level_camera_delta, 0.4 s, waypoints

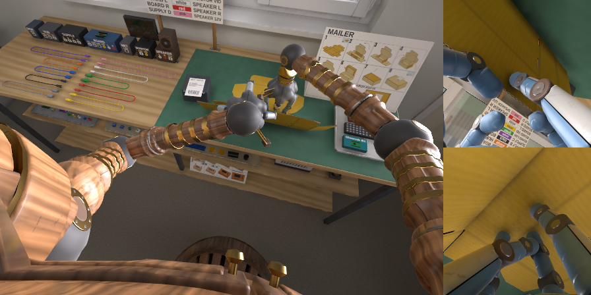R 243 750 647, 0 100 0, 27 0 96, 0, tips 0 26 161, 32 5 189, -1 34 189, -32 3 190. L 89 594 517, 13 70 70, -13 71 -69, 14, tips 0 0 178, 34 0 132, 0 -34 132, -34 0 132. Base. Camera 1543, 0 86 52, 100 0 0

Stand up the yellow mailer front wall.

R500511498499500500500t500501499i500500500m500499500r500502500 L505489518501500500498t500497499i500500500m500500501r500500500 B500500500
